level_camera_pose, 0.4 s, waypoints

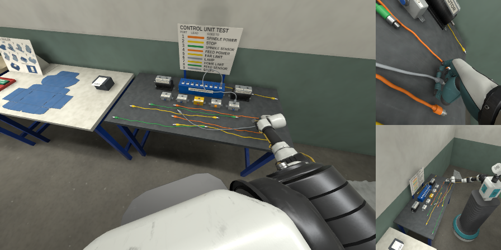R 516 730 491, 21 98 -5, 22 0 98, 3, tips 17 34 106, 23 59 108, 6 45 63, -10 43 56, -22 42 51. Base. Head -18 55. Camera 730, 0 82 57, 100 0 0
R629683373521598495522500598003t500500500i500500500m500500500r500500500l500500500 B500500500 E500500

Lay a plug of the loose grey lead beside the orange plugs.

R629683373520598495522500598018t501488500i493512499m500499506r500497503l501497503
